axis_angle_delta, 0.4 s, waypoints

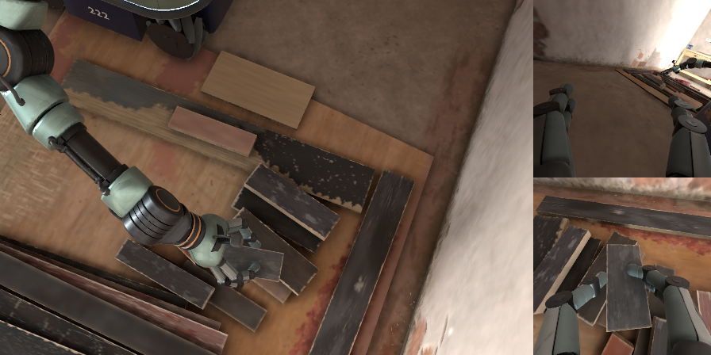R 514 -570 100, 65 13 -75, 22 -98 2, 36, tips 0 -28 145, 12 14 143, -12 36 147. L 408 271 126, 59 -81 -7, -75 -57 32, 126, tips 0 75 145, 12 -74 147, -12 -74 147. Camera 584 -749 1085, -10 32 -94, 92 39 3

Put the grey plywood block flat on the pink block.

right position: -3.2 7.1 0.5; rotation: -0.86 0.52 0.02 5.9; gripper: 2.3; thumb: 0.0 1.0 -0.3; index: 0.0 0.4 0.1; middle: 0.0 -2.0 -0.4
left position: 0.0 0.0 0.0; rotation: 0.65 0.73 -0.22 0.1
